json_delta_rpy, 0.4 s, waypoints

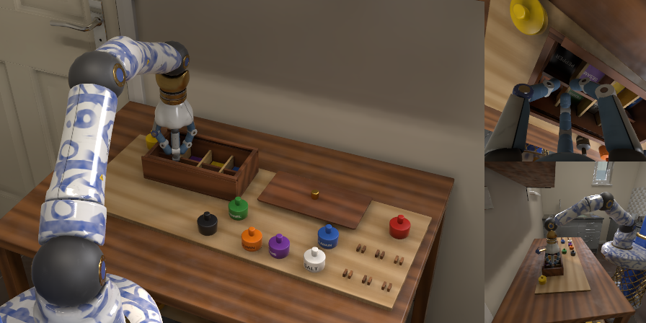R 635 157 63, 0 6 -100, 4 -100 -6, 19, tips 0 -18 147, 14 8 146, -15 9 146. Base. Camera -532 -594 1050, 72 36 -60, 43 -90 -2

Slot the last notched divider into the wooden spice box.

{"arm": {"position": {"x": -0.8, "y": 0.7, "z": -0.9}, "rotation": {"roll": -0.5, "pitch": -0.4, "yaw": 0.0}, "grip": 0.16, "thumb": {"thumb_x": 0.0, "thumb_y": -0.5, "thumb_z": 0.0}, "index": {"index_x": 0.9, "index_y": 0.5, "index_z": 0.8}, "middle": {"middle_x": -2.4, "middle_y": 0.4, "middle_z": 1.4}}, "base": {"forward": 0.1, "left": -0.1, "turn_left": 0.0}}
